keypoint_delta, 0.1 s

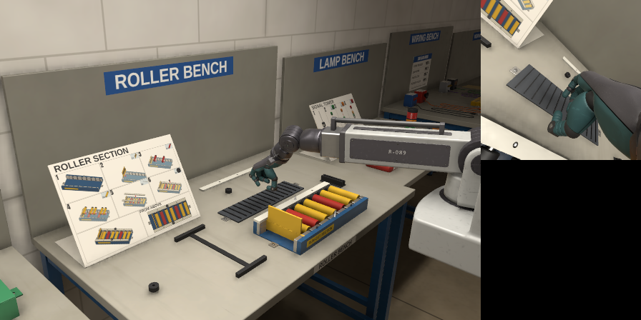R 87 612 1337, 6 100 2, -71 3 70, 15, tips 17 24 104, 17 71 105, 7 36 87, -9 32 78, -19 32 70. Base. Camera 704, 0 35 94, 100 -1 0

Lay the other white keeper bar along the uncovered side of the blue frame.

R492500530502500496496500503t500500500i500501500m500500500r500500499l501500500 B500500500
